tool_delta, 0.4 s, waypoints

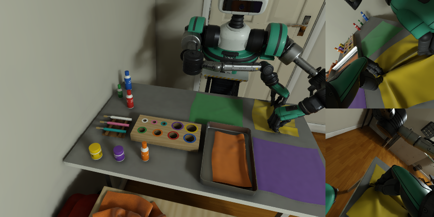R 576 612 828, 0 100 -1, 97 0 -25, 0, tips 15 40 126, 21 52 126, 3 48 125, -13 47 122, -28 49 110. L 516 615 663, 0 100 0, 94 0 -33, 0, tips 14 -45 121, 24 -56 125, 4 -59 125, -13 -52 122, -28 -54 109. Base. Camera 630, 1 61 79, 100 -1 0

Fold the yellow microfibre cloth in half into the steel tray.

R500500500500500499500t505546475i497474487m501491495r500500500l500500500 L498501498498500500500t506471483i495520490m501511495r500500500l500499500 B500500500
